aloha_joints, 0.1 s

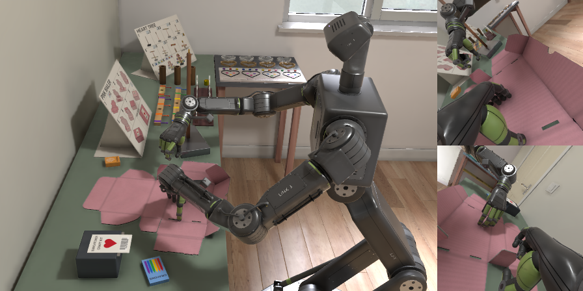R joints 51 33 -45 65 100 -65 -65, 577 -146 858, 8 29 -95, 27 92 30, 29, tips 16 17 107, 16 78 107, 6 43 74, -10 40 66, -21 39 60. L joints 49 24 -54 75 79 -69 -51, 508 55 796, 0 -1 -100, -8 100 -1, 80, tips 16 0 124, 21 -93 125, 4 -95 124, -12 -90 122, -28 -92 108. Torso joints 409. Base. Camera 263 1307 1755, 9 -87 -49, -99 -12 4
[0.862, 0.416, -0.950, 1.316, 1.383, -1.201, -0.898, 0.83, 0.016, 0.000, 0.124, 0.021, -0.093, 0.125, 0.004, -0.095, 0.124, -0.012, -0.090, 0.122, -0.028, -0.092, 0.108, 0.894, 0.572, -0.782, 1.141, 1.750, -1.137, -1.137, 0.30, 0.016, 0.017, 0.107, 0.016, 0.078, 0.107, 0.006, 0.043, 0.074, -0.010, 0.040, 0.066, -0.021, 0.039, 0.060, 0.409, 0.000, 0.000, 0.000]

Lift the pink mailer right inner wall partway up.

[0.862, 0.411, -0.957, 1.302, 1.381, -1.206, -0.908, 0.83, 0.015, 0.000, 0.124, 0.021, -0.093, 0.125, 0.004, -0.097, 0.125, -0.012, -0.090, 0.122, -0.028, -0.092, 0.108, 0.879, 0.699, -0.789, 1.266, 1.702, -1.163, -1.032, 0.31, 0.016, 0.017, 0.107, 0.016, 0.078, 0.107, 0.006, 0.043, 0.074, -0.010, 0.040, 0.065, -0.021, 0.039, 0.059, 0.409, 0.000, 0.000, 0.000]
